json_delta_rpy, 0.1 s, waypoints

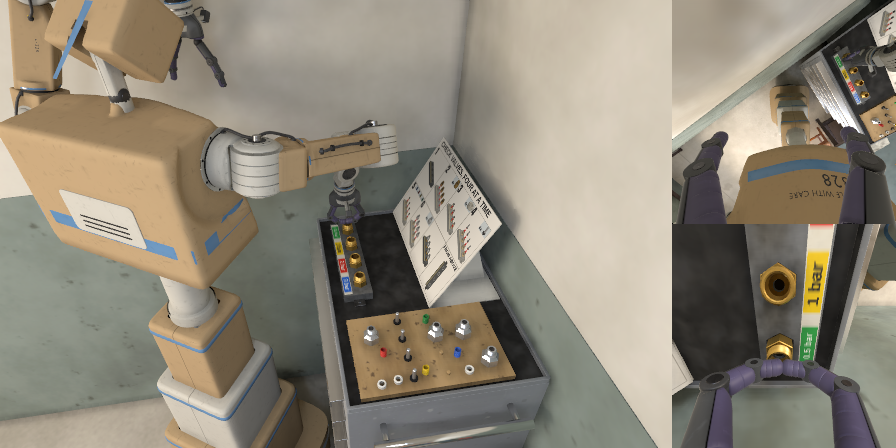R 441 -250 54, 15 9 -98, -50 87 1, 0, tips 0 -8 130, 0 4 131. L 296 60 535, 0 0 -100, 0 -100 0, 126, tips 0 75 146, 0 -74 147. Base. Camera -552 -729 941, 69 36 -63, 42 -91 -6

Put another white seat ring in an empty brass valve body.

{"right": {"position": {"x": 0.6, "y": 0.2, "z": 5.3}, "rotation": {"roll": -0.5, "pitch": 0.0, "yaw": 0.0}, "grip": 0.05, "thumb": {"thumb_x": 0.0, "thumb_y": -8.0, "thumb_z": 0.0}, "index": {"index_x": 0.0, "index_y": 10.0, "index_z": 0.0}}, "left": {"position": {"x": 0.1, "y": 0.2, "z": -0.1}, "rotation": {"roll": -0.1, "pitch": -0.1, "yaw": 0.0}}, "base": {"forward": 0.1, "left": -0.1, "turn_left": 0.1}}
